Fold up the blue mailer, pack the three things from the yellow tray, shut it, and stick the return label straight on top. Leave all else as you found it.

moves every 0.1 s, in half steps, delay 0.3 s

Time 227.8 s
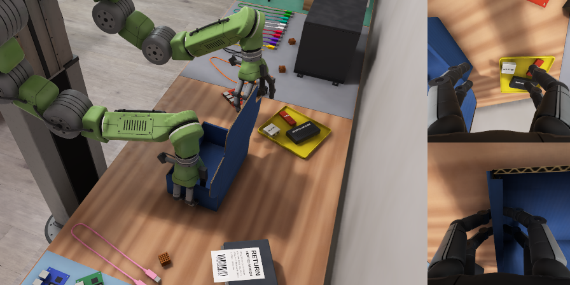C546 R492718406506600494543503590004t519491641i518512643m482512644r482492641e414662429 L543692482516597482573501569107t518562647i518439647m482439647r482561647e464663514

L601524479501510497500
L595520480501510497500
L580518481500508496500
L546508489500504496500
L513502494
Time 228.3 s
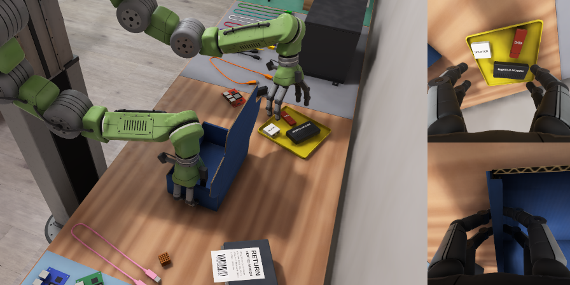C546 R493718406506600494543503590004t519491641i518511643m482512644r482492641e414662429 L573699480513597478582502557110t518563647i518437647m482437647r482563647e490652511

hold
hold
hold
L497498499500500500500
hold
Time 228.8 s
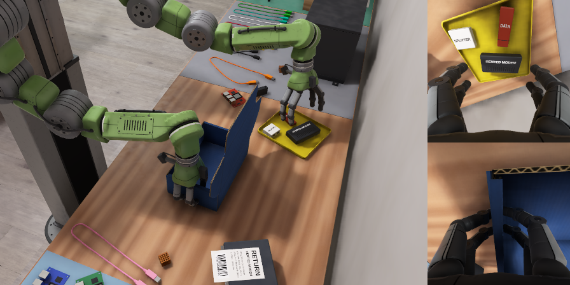C546 R492718406506600494543503590004t519492641i518512643m482512644r482492641e414662429 L579700479514597478583500555110t518563647i518437647m482437647r482563647e495648510

hold
R496500497 L496498497
R496500496 L496498496
hold
hold
hold
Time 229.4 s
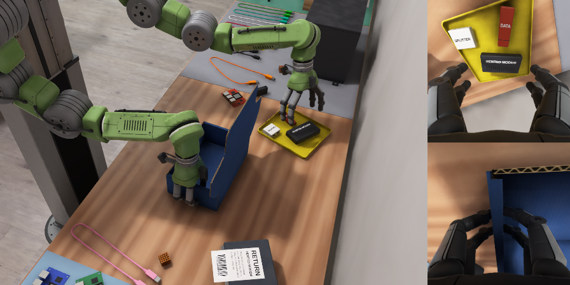C546 R493718406506600494543503590004t519492641i518512643m482512644r482492641e414662429 L579700479514597478583500555110t518563647i518437647m482437647r482563647e495648510

L504524498500502500500
L509550496500504500500
L511558495500504500500
L508552494
Ri499489496m499487496 L505546491499502498500
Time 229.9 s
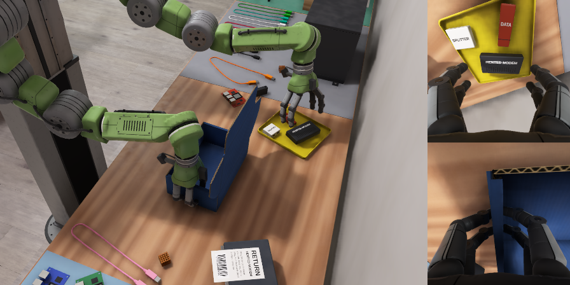C546 R492718405506600494543503590004t519492641i518512643m482512644r482492641e414662429 L579704478514597478584501554110t518563647i518437647m482437647r482563647e495647510

L502538490
L500520496
L497506499
L497498499502500499500
hold
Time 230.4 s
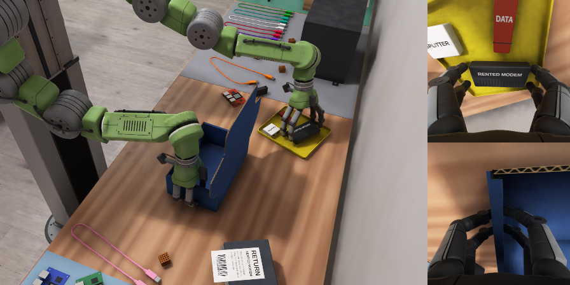C546 R492718405506600494543503590004t519492641i518512643m482512644r482493641e414662429 L582717476513596477585501552110t518563647i518437647m482437647r482563647e499645508

hold
hold
R497498499t500506497i500494498m500493498r500511493 L496496502t500494500i500504500m500503500r500496500
R497496499t500499500i500499500m500499500r500501500
R498492501i500501500m500501500r500499500 Lm500503500r500496500
R498488501t500499500i500501500m500501500r500499500 L496498500t500501500i500501500m500501500r500499500
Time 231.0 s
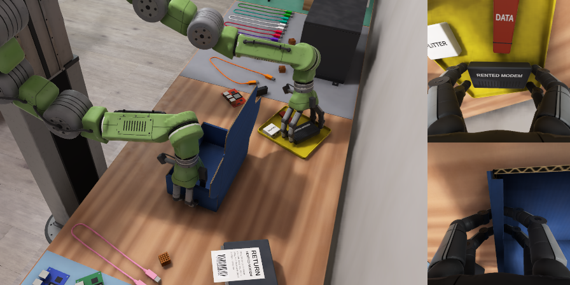C546 R492718405506600494543503590004t519492641i518512643m482513644r482493641e414662429 L582717476513597478585500552108t518562647i518438647m482438647r482562647e499644508

R498488501t500499500i500502500m500502500r500499500 Lt500490502i500518502m500517502r500483502
R497482499t500498500i500502500m500502500r500498500 Lt500477501i500536500m500535500r500466500
R497454499t500488502i500511501m500512500r500488502 Lt500468499i500547496m500546496r500454496
R498422496t500480504i500517502m500517501r500480504
R496406488504508500500t500475504i500522502m500521501r500475504 Lm500544496
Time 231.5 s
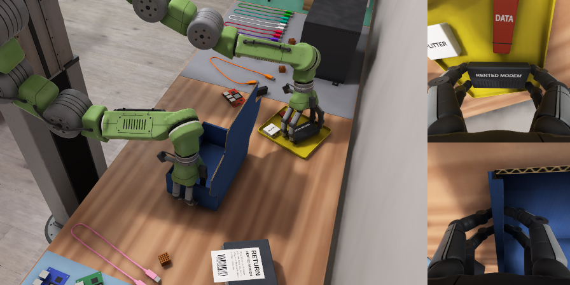C546 R492716405506600494543503590009t519489641i518515644m482515645r482490642e414662429 L582717476513597478585500552102t518559647i518441647m482441647r482559647e499645508

R495408476512518501500t500476503i500522502m500521501r500475503 L496492500
R491430460520528504500t500484501i500517501m500516501r500482501 L496466500
R489454447525538505500r500489500 L490438503500498500500
R489468441529542505500t500497500 L464430509500492500500
R489470441529544505500m500502500 L433438518500486500500e440564514
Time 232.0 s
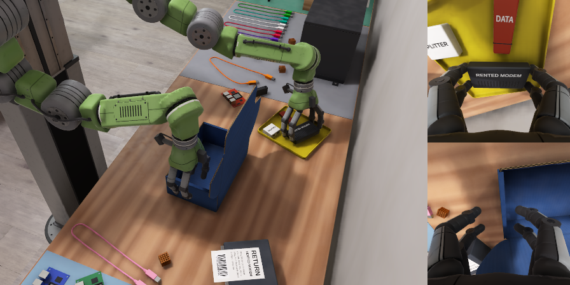C546 R492695402506600498550498586065t519459646i518540647m482540646r482461647e416653427 L582716476513597478585500552101t518558647i518441647m482442647r482558647e499645508

R487470442529544504500 L408452526500484500500
R488470444529544504500t500499500r500499500 L399462530498482501500
R491472446529544504500 L395466532499480503500
R495476449529544504500 L397468531501478502500
R504480458527544505500e515478450 L396470520501478502500e457514508
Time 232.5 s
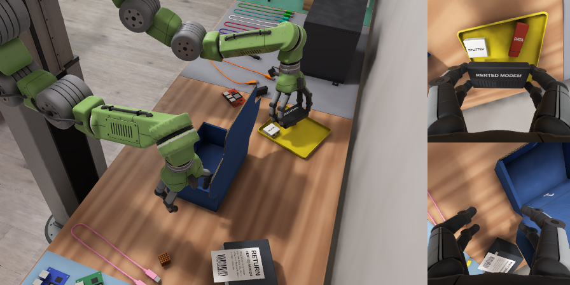C546 R490687387505597523580482558077t519454646i518547647m482547647r482454646e421640415 L568701480517596479579499561101t518558647i518441647m482442647r482558647e486657511

R514484464528544506500e518494451 L396474507499478503500e424522509
R522488473528544506500 L406482473498476501500
R526488480527544505500e514504462 L419490440499474503500
R527490482527544505500e510514466 L428496417501474502500
R527490482529544504500e507512470 L434498408501476502500
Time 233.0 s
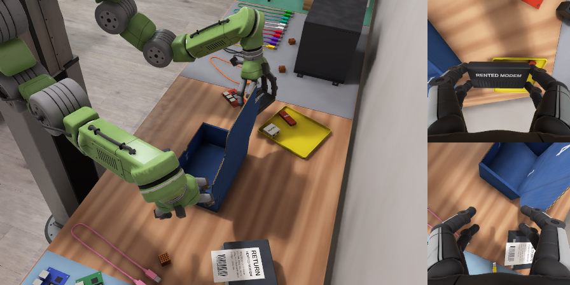C546 R491681376514588545596477515078t519453646i518547647m482547647r482453647e425632401 L541694485521596483565500576101t518558647i518441647m482442647r482558647e464667515

R528490484529544504500e505510473 L437500409499480503500
R530490485527544505500e504510476 L436500411498486501500
R543492488528540506500e515500472 L432502413498492501500
R558494487527534505500 L432500413498494501500
R571498490521520503500 L434500417498496501500
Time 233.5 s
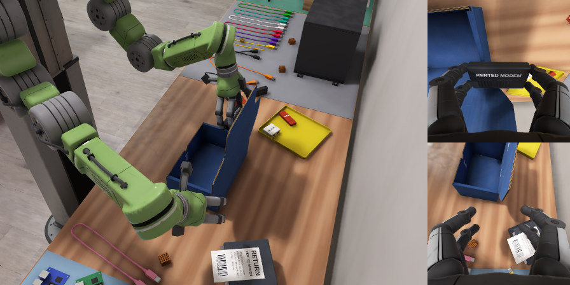C546 R500679371531576557594484470078t519453646i518547647m482547647r482453647e427633392 L523693462523597488547500588101t518558647i518441647m482442647r482558647e453668510

R577504493514508502500 L437502418498496501500
R553502498506502499500 L438506419
Re516502492 L439512421498498501500e495494480
R500498504 L453536445498498501500
R496496504 L471564472
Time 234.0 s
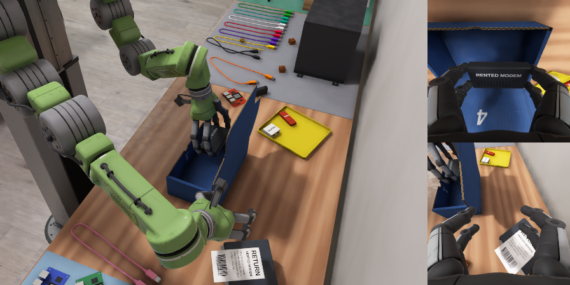C546 R518678368540565565587497450078t519453646i518547647m482547647r482453647e439626382 L504695437524596489542500591101t518558647i518441647m482442647r482558647e447667500

L488582493
L498584501
L503562505
L503536505
L500520504
